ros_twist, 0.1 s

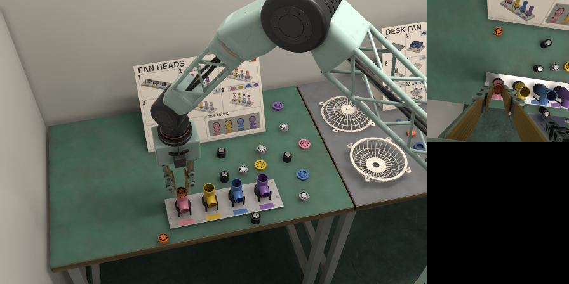R 669 -517 914, 0 0 -100, -100 0 0, 29. Base. Camera 758 382 2144, -14 -64 -75, -98 22 -1

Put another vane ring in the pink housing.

twist: {linear: {x: -0.003, y: 0.001, z: -0.011}, angular: {x: 0.00, y: 0.00, z: 0.00}}
gripper: {position: 0.024}
cmd_vel: {linear: {x: 0.000, y: 0.000}, angular: {z: 0.00}}
